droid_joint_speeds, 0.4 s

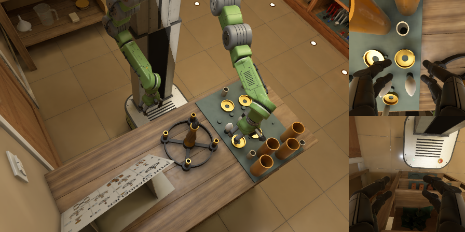R joints -9 -33 -5 103 158 76 73, 172 -185 702, 0 0 -100, -8 100 0, 70, tips 18 -43 147, 18 43 147, -18 43 147, -18 -43 147. L joints -18 32 37 20 145 109 -111, 614 20 949, -1 0 -100, -8 -100 0, 66, tips 19 41 147, 18 -41 147, -18 -41 146, -18 40 147. Torso joints 825. Base. Camera 833 -576 2029, -36 31 -88, 53 84 8

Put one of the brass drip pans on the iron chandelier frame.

[0.00, 0.00, 0.00, 0.00, 0.00, 0.00, 0.00, 0.44, 0.000, 0.000, 0.000, 0.000, 0.000, 0.000, 0.000, 0.000, 0.000, 0.000, 0.000, 0.000, 0.02, 0.10, -0.23, -0.02, 0.10, -0.21, 0.06, 0.48, 0.000, 0.000, 0.000, 0.000, 0.000, 0.000, 0.000, 0.000, 0.000, 0.000, 0.000, 0.000, 0.000, 0.000, 0.000, 0.000]
